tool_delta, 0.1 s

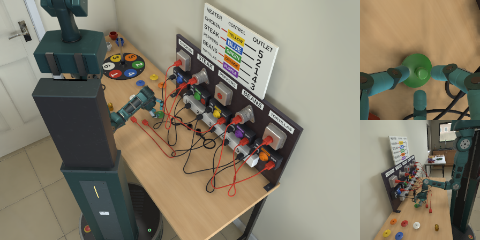R -118 1261 1237, 42 87 25, 82 -25 -52, 33, tips 0 -25 153, 22 13 153, -21 12 152. Base. Camera 1308, 1 73 68, 100 -1 0

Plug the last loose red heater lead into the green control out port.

R503502514500499500499t500500499i500500499m500500500 B500500500
